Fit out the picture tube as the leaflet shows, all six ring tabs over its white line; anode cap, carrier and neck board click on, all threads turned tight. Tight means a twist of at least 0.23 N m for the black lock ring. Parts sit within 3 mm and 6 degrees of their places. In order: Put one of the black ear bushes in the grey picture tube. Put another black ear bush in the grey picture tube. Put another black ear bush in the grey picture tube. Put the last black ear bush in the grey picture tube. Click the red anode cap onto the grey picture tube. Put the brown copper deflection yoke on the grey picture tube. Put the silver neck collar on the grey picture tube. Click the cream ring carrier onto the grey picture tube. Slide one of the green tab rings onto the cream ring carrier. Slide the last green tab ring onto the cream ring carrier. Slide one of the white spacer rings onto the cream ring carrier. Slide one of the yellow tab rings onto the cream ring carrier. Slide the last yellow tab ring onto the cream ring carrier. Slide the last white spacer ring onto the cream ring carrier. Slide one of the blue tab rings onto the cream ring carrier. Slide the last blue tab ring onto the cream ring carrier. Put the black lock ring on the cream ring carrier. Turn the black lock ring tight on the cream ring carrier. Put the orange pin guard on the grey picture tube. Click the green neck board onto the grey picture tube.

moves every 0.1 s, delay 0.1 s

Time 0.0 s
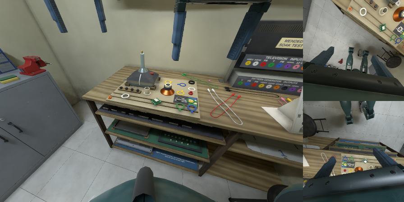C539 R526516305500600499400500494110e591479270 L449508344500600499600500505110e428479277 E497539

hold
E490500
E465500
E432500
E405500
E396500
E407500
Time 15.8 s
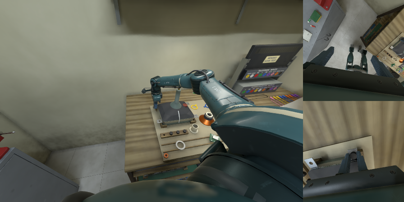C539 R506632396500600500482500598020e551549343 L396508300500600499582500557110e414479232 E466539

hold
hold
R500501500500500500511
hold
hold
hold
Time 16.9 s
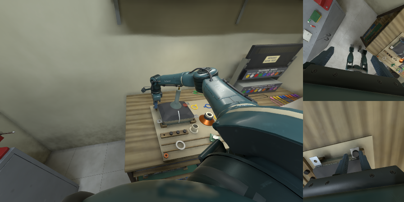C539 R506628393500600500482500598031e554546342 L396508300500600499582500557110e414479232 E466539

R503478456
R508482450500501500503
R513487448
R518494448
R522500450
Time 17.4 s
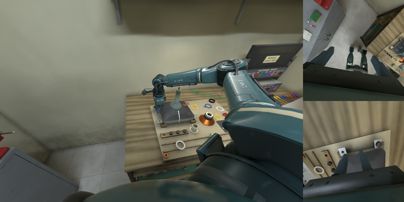C539 R510618369500600501483499598034e572538338 L396507300500600499582500557110e414479232 E466539

R526506452
R530512455
R531519460
R530525467
R524526477
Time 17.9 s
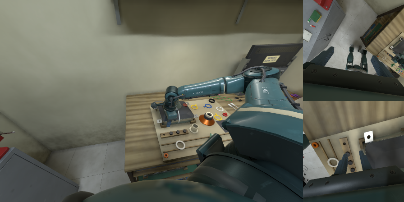C539 R524624346500600500483499598034e590540328 L396507300500600499582500557110e414479232 E466539

R515523487
R507516494
hold
hold
R500500501
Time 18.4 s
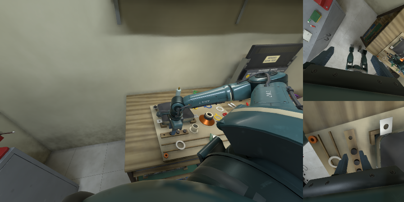C539 R530632341500600500483500598034e595543324 L396508300500600499582500557110e414479232 E466539

hold
R500503501
R500508501500499499500
R500513501
R500515500
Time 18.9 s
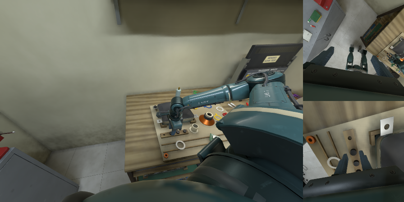C539 R530633341500600500482500598034e594543325 L396507300500600499582500557110e414479232 E466539

R500513500
R500508500
R500504500
hold
hold
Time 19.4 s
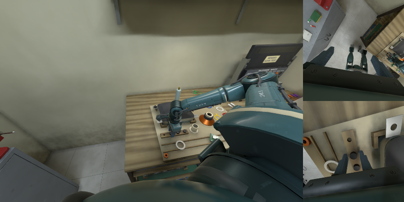C539 R530639341501600500482500598034e592544326 L396507300500600499582500557110e414479232 E466539

R500500501500500500481
hold
hold
hold
hold
R500500500500500500495
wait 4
R500492500
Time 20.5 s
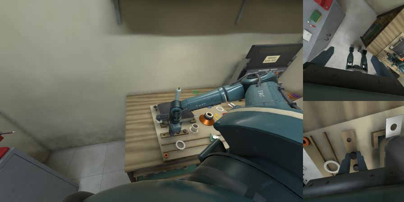C539 R530639341501600500482500598020e592544326 L396508300500600499582500557110e414479232 E466539

R499484499
R492480499
R484481501
R474482506500500500500
R467484511
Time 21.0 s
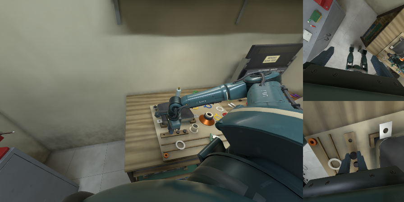C539 R527632342500600500482500598020e592543326 L396507300500600499582500557110e414479232 E466539

R468488520
R474492527
R483495533
R491497534e484496509
R498499528
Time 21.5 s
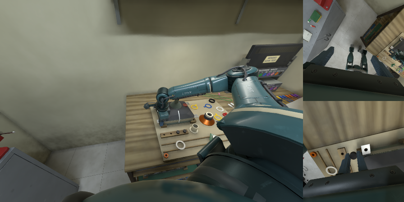C539 R513626353501600500482500598020e580542335 L396508300500600499582500557110e414479232 E466539

R501500520
R501501510
R500500503
hold
hold
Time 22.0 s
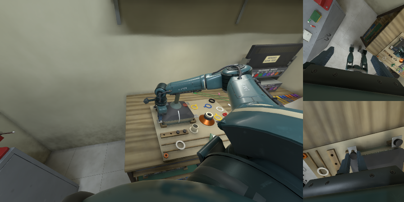C539 R512626361500600500482500598020e576541336 L396508300500600499582500557110e414479232 E466539

R501503499
R501506499
R501509499
R500509500
R500510500
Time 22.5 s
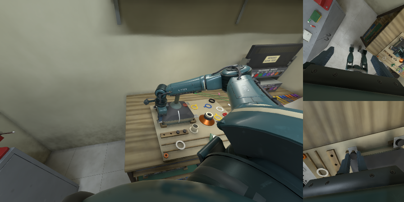C539 R513628361500600500482500598020e576542336 L396508300500600499582500557110e414479232 E466539

R500510499
R500507499
R500504500
hold
hold
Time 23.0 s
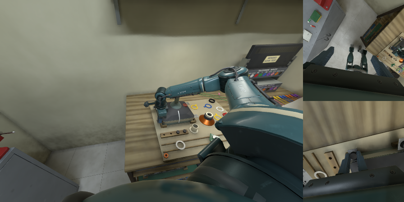C539 R513632361500600500482500598020e575543337 L396508300500600499582500557110e414479232 E466539

hold
R500501500500500500511
hold
hold
hold
R500494500
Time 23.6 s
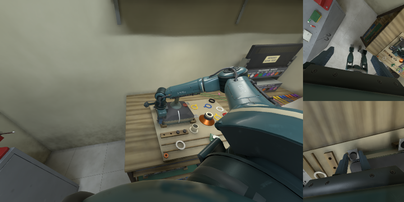C539 R513633361500600500482500598031e575544337 L396508300500600499582500557110e414479232 E466539

R500484500
R500471500
R500460500
R500452500
R500448499e508483495
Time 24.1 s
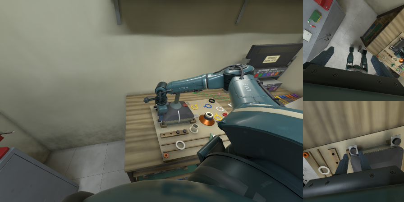C539 R513622361500600500482500598031e578540335 L396508300500600499582500557110e414479232 E466539

R500449499
R501452500
R500460500
R500471500
R500484500
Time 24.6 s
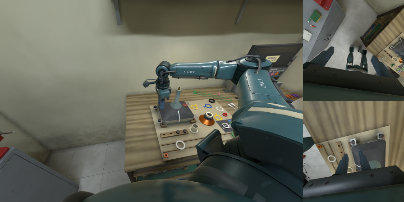C539 R513599361500600501482500598031e582533333 L396507300500600499582500557110e414479232 E466539

R500494500
hold
R500500500
hold
B499499500
B498497500
B497493501
